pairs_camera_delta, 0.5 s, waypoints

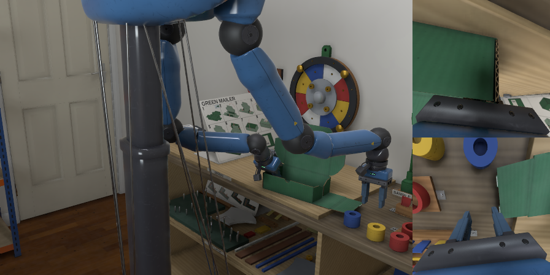R 571 219 1473, 2 96 27, -74 -17 65, 46. L 278 157 1723, 43 60 68, -74 -20 64, 14. Base. Camera 685, 0 -96 -29

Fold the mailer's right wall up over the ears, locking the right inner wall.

R: position x=-1 y=+26 z=+18 rotation rx=-0.1 ry=+0.0 rz=+0.1 | L: position x=-3 y=+13 z=+10 rotation rx=+2.4 ry=-0.1 rz=-1.3 grip=-10 | base forward=+0 left=+0 turn_left=+0.0
